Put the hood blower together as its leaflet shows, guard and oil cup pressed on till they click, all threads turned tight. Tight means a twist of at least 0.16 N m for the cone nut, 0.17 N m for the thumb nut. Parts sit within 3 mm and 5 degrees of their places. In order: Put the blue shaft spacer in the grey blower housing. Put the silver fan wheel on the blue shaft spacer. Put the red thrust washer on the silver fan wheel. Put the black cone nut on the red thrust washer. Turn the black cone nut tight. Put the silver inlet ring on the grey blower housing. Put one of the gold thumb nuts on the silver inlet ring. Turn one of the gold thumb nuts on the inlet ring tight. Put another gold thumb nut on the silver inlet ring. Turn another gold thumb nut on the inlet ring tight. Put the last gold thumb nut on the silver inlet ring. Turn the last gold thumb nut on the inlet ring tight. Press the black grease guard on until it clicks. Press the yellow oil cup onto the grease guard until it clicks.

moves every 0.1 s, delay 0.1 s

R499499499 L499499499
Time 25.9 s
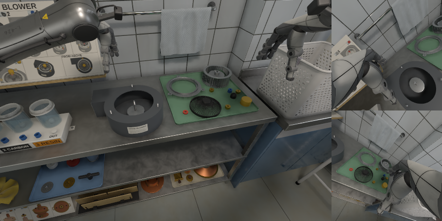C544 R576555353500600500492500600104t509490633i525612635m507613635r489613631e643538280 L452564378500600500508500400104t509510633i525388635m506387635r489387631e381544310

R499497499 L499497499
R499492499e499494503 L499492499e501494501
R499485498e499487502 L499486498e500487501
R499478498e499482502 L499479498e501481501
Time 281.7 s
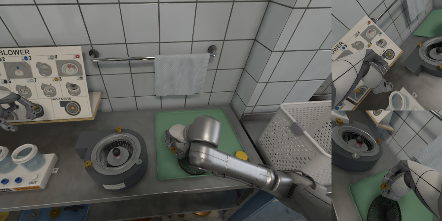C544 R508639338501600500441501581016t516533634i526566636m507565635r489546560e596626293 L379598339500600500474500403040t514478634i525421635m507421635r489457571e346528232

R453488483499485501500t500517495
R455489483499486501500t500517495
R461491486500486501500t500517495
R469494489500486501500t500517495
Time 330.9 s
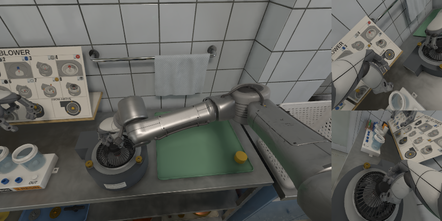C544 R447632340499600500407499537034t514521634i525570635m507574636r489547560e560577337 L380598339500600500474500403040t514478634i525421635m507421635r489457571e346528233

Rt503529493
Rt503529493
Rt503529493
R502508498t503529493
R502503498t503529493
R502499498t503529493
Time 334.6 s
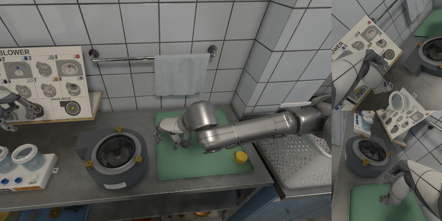C544 R500633341500600499417500556055t513515634i525587635m507587636r489543571e612575318 L380598339500600500474500403040t514478634i525421635m507421635r489457571e346528232

R550511500500518499500
R550511501500517499500
R550511501500517499500
R549511501500518500500
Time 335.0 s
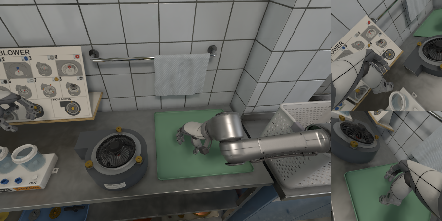C544 R524639341500600499437500578055t513515634i525587635m507587636r489543571e627577303 L379598339500600500474500403040t514478634i525421635m507421635r489457571e346528232

R549511500500518500500e524493469
R549511500500517499500e521490471
R549511500500517499500e520489471
R550511501500518499500
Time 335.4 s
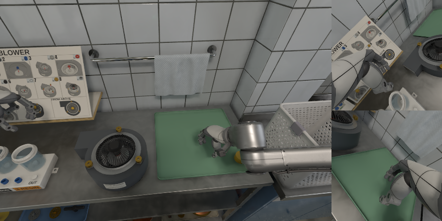C544 R546644342499600499460500592055t513515634i525587635m507587636r489543571e638574289 L379598339500600500474500403040t514478634i525421635m507421635r489457571e346528232

R550511501500518499500
R549511501501518499500
R547510500501517500500
R542509500500518500500
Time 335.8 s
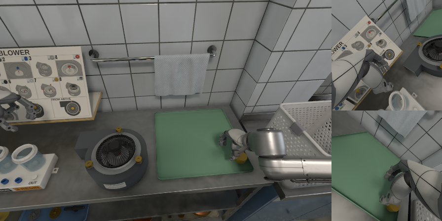C544 R565648342500600499483501599055t513515634i525587635m507587636r489543571e645570276 L379598339500600500474500403040t514478634i525421635m507421635r489457571e346528232

R533507500500517499500
R523505500500514499500e501497498
R515502500500511499500e500498501
R508501500
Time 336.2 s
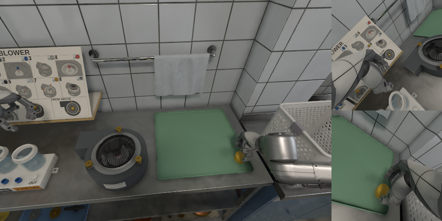C544 R582652343499600499511501599055t513515634i525587635m507587636r489543571e647567271 L379598339500600500474500403040t514478634i525421635m507421635r489457571e346528232

hold
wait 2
R500499499
hold
R499499499
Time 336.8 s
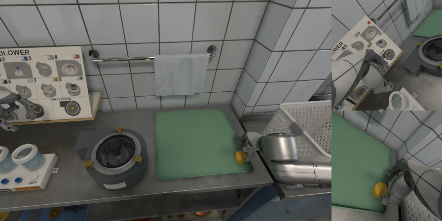C544 R584652343500600499516501599055t513515634i525587635m507587636r489543571e647567271 L379598339500600500474500403040t514478634i525421635m507421635r489457571e346528232

hold
hold
hold
R501503498
R502508498
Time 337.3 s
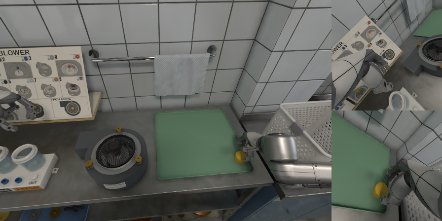C544 R584652343500600499516501599055t513515634i525587635m507587636r489543571e647567271 L379598339500600500474500403040t514478634i525421635m507421635r489457571e346528232

R502513498
R501516499
R500515499
R500511499
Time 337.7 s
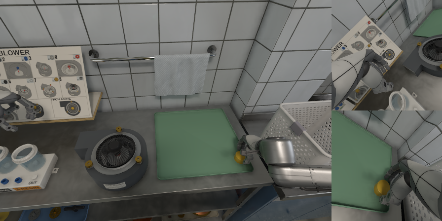C544 R584658342500600499516501599055t513515634i525587635m507587636r489543571e647571270 L379598339500600500474500403040t514478634i525421635m507421635r489457571e346528232

hold
R500501499
hold
Rt501504500i500497500m500496500
Rt501506500i500495500m500495500
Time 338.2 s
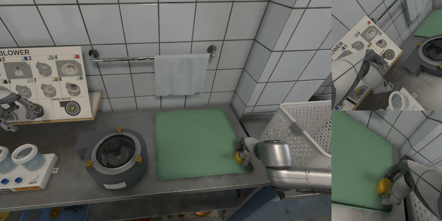C544 R584661342500600499516501599055t513515634i525587635m507587636r489543571e646573270 L379598339500600500474500403040t514478634i525421635m507421635r489457571e346528232

Rm500495500
Rt501504500i500495500m500495500
Rt501504500i500495500m500494500
Rt500499500i501500500m500499500
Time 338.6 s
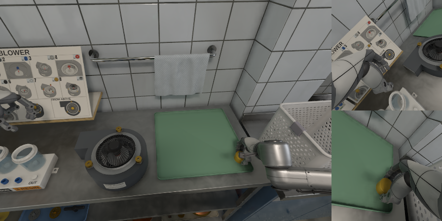C544 R584661342500600499516501599045t514520634i525582635m507581636r489543571e646573270 L379598339500600500474500403040t514478634i525421635m507421635r489457571e346528232

Rt501514498i500495499m500495498r500500498
Rt502527494i499489498m500489496r500500497
Rt504536489i498483496m500484494r500500497
Rt503534489m500483494r500500497
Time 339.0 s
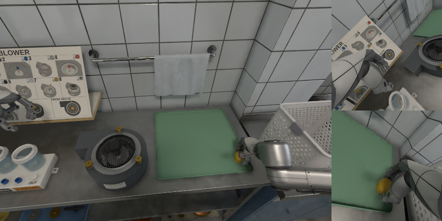C544 R584661342500600499516501599042t514522634i526580635m507580635r489543570e646573270 L379598339500600500474500403040t514478634i525421635m507421635r489457571e346528232

Rt503535489i497481496m499481494r500500497
Rt503534489r500500497
Rt503534489r500500497
Rt503535489r500501497
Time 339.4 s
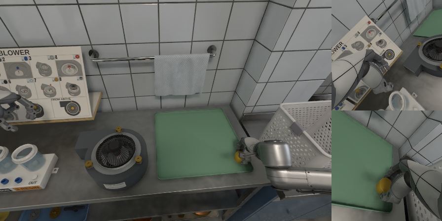C544 R584661342500600499516501599041t514523634i526580635m506579635r489543566e646573270 L379598339500600500474500403040t514478634i525421635m507421635r489457571e346528232

Rt503535489r500501497
R500496499500498500500t503535488r500501497
R500491499500494500500t503535488r500501498
R494486499500489500500t503535488
